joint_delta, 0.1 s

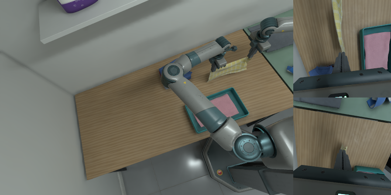R joints 93 33 -95 102 -88 86 -25, 602 -147 168, 0 0 -100, -100 -7 0, 2. L joints 100 29 -104 105 95 -78 -12, 586 110 168, 1 0 -100, -100 -6 -1, 2. Torso joints 719. Base. Camera 74 494 1207, 40 9 -91, -24 -95 -20

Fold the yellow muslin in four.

R514516504554514509537498 L514511508552510491539498 T502 B500500500
